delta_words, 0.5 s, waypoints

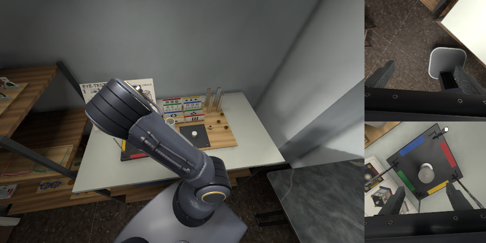R -262 573 420, 0 100 0, -29 0 -96, 76. L -547 428 36, 0 100 0, 74 0 67, 110. Base. Head -42 52. Camera 1601, 0 79 62, 100 0 0

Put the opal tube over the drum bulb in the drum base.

R right 86 up 37 away 33 cw 3 L right 0 tipaway 0 B500500500
